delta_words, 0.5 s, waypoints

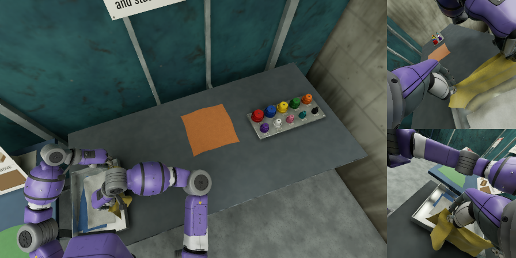R -400 854 120, 0 100 0, -95 0 -30, 0, tips 18 47 121, 23 60 125, 5 52 125, -10 43 55. L -449 852 281, 1 100 0, -96 1 -29, 0, tips 19 -45 121, 23 -59 124, 3 -46 123, -10 -43 56. Base. Camera 989, -7 88 47, 100 8 0

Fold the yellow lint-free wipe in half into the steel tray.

R left 16 down 23 near 5t499513494i499491497m500491495r500499501 L left 15 down 23 near 5t499487494i499506498m502507496r500501500 B500500500
